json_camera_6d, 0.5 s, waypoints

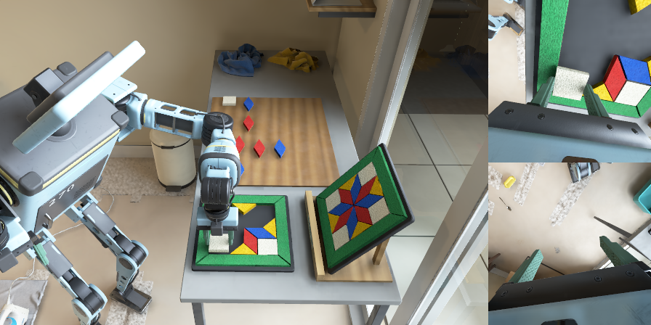R -479 241 834, 0 74 67, 67 -50 55, 110. L -73 226 1156, 0 74 67, 100 1 -1, 56. Base. Camera 988, 0 -74 -67
{"right": {"position": [-0.479, 0.241, 0.834], "rotation": [-0.745, -0.447, 0.495, 0.667, -0.499, 0.554], "gripper": 0.110}, "left": {"position": [-0.073, 0.226, 1.156], "rotation": [0.016, -0.672, 0.740, 1.000, 0.013, -0.009], "gripper": 0.056}, "base": [0.000, 0.000, 0.000]}

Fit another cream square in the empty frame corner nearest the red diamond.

{"right": {"position": [-0.479, 0.240, 0.834], "rotation": [-0.745, -0.447, 0.495, 0.667, -0.499, 0.554], "gripper": 0.110}, "left": {"position": [-0.074, 0.236, 1.165], "rotation": [0.016, -0.672, 0.740, 1.000, 0.014, -0.009], "gripper": 0.050}, "base": [0.000, 0.000, 0.000]}
